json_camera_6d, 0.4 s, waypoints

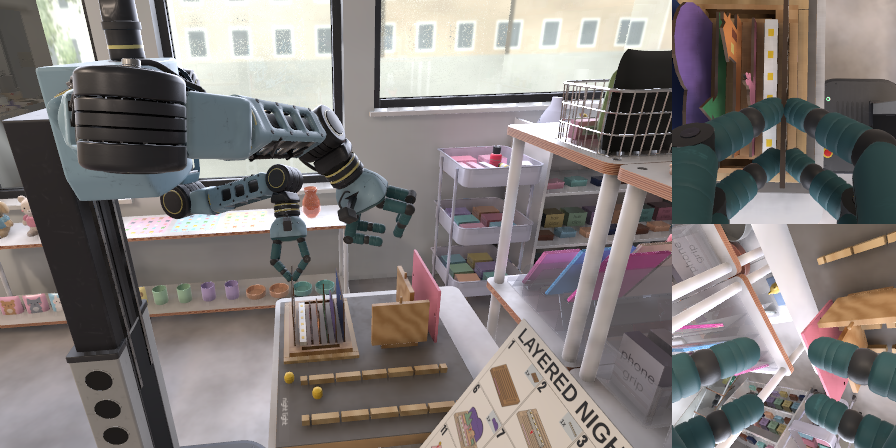R 100 23 733, 59 72 37, -78 38 50, 23, tips 19 -19 109, 19 20 109, -19 20 109, -19 -20 109. L -100 117 979, 8 99 -6, -99 8 -8, 0, tips 19 6 130, 19 -6 130, -19 -6 130, -19 6 130. Base. Camera 637, -2 -92 -39
{"right": {"position": [0.100, 0.023, 0.733], "rotation": [-0.216, 0.579, -0.786, -0.780, 0.382, 0.496], "gripper": 0.023, "thumb": [0.019, -0.019, 0.109], "index": [0.019, 0.020, 0.109], "middle": [-0.019, 0.020, 0.109], "ring": [-0.019, -0.020, 0.109]}, "left": {"position": [-0.100, 0.117, 0.979], "rotation": [0.078, -0.067, -0.995, -0.993, 0.079, -0.084], "gripper": 0.000, "thumb": [0.019, 0.006, 0.130], "index": [0.019, -0.006, 0.130], "middle": [-0.019, -0.006, 0.130], "ring": [-0.019, 0.006, 0.130]}, "base": [0.000, 0.000, 0.000]}

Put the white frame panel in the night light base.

{"right": {"position": [0.100, 0.022, 0.733], "rotation": [-0.216, 0.580, -0.786, -0.780, 0.382, 0.496], "gripper": 0.023, "thumb": [0.019, -0.019, 0.109], "index": [0.019, 0.019, 0.109], "middle": [-0.019, 0.020, 0.109], "ring": [-0.019, -0.020, 0.109]}, "left": {"position": [-0.100, 0.127, 0.988], "rotation": [0.073, -0.117, -0.990, -0.994, 0.076, -0.082], "gripper": 0.000, "thumb": [0.019, -0.012, 0.120], "index": [0.019, 0.024, 0.109], "middle": [-0.019, 0.024, 0.109], "ring": [-0.019, -0.024, 0.109]}, "base": [0.000, 0.000, 0.000]}
